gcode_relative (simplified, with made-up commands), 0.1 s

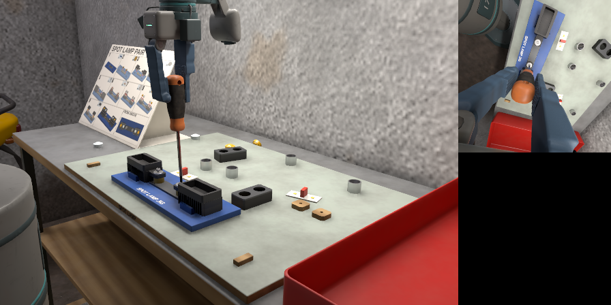R 406 -173 222, 0 0 -100, 100 0 0, 31. Base. Camera -69 -811 362, 65 70 -30, 73 -68 0

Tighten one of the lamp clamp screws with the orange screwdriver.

G91 G1 X1.2 Y-2.0 Z0.2 A-0.4 B-0.1 C-5.0 S21.4
